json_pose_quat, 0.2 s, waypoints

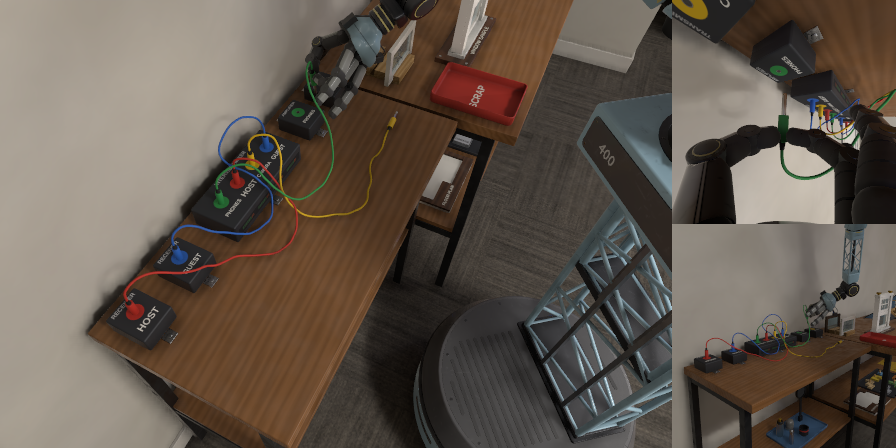R 500 -583 151, 83 12 -55, -19 98 -7, 6, tips 0 -17 158, 30 94 176, 0 13 161, -30 94 176. Base. Camera 641 334 856, -12 -58 -81, -98 21 0
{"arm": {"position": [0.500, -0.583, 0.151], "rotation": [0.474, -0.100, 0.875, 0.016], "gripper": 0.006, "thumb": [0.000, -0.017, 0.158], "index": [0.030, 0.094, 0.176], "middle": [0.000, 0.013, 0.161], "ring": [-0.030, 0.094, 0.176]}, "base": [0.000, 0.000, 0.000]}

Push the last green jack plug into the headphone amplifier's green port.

{"arm": {"position": [0.539, -0.593, 0.112], "rotation": [0.512, -0.081, 0.854, 0.048], "gripper": 0.000, "thumb": [0.000, 0.007, 0.141], "index": [0.030, 0.094, 0.177], "middle": [0.000, -0.024, 0.130], "ring": [-0.030, 0.093, 0.176]}}
